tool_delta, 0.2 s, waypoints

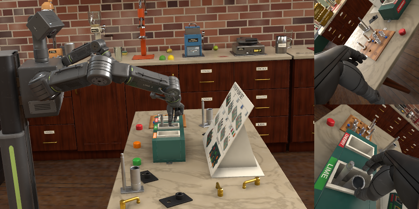R 37 528 1745, -10 99 4, 28 -1 96, 41, tips 12 12 104, 20 66 105, 5 66 105, -9 34 55, -18 33 50. L -253 425 2283, 0 100 0, -92 0 39, 81, tips 13 10 103, 18 -89 104, 3 -90 105, -11 -90 102, -24 -88 86. Base. Camera 1448, -1 25 97, 100 5 0

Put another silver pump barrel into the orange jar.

R508495483500499502501t500500500i500500500m500500500r500500500l500500499 L499499484500500501500
